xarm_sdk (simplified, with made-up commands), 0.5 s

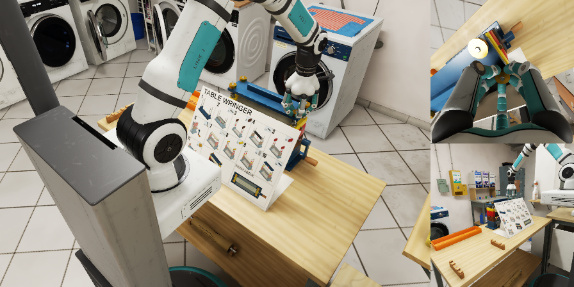R 607 -70 258, 0 0 -100, -100 -5 0, 22, tips 0 -18 146, 18 -7 146, 11 16 147, -12 16 146, -18 -6 146. Base. Camera -221 -429 879, 56 50 -67, 66 -75 -1
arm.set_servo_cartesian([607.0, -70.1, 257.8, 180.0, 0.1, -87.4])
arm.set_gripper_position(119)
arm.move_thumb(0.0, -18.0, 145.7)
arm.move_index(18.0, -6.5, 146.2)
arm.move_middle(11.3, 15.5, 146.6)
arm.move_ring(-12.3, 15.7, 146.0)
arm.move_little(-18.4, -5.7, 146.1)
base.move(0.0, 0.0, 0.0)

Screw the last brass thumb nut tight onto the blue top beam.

arm.set_servo_cartesian([606.8, -70.1, 257.9, 179.9, 0.0, -79.9])
arm.set_gripper_position(136)
arm.move_thumb(0.0, -20.2, 145.5)
arm.move_index(19.2, -6.6, 146.4)
arm.move_middle(12.0, 16.6, 146.4)
arm.move_ring(-13.9, 17.6, 145.9)
arm.move_little(-19.7, -5.8, 146.3)
base.move(-0.1, 0.0, 0.0)
